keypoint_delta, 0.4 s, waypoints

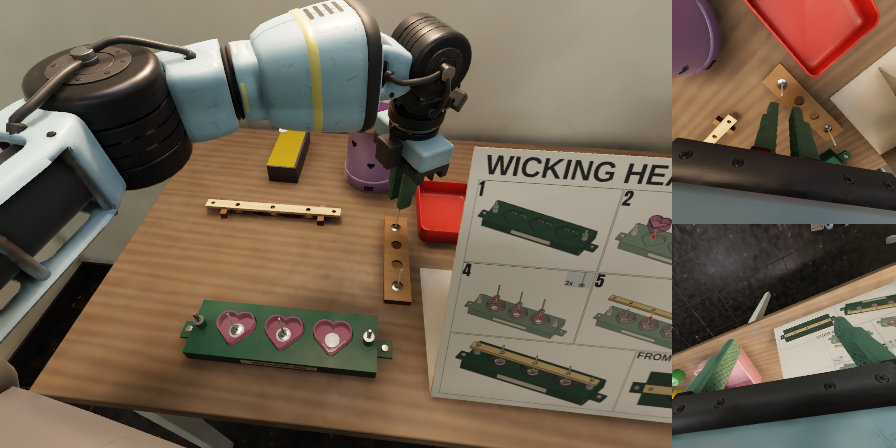R 437 138 -31, 0 100 0, -96 0 27, 110. L 100 352 376, 0 100 0, 44 0 -90, 14. Base. Head 16 48. Camera 448, 0 74 67, 100 0 0

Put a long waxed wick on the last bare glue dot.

R500500500499501499499501499 L507511506497501502500500503 B501500500
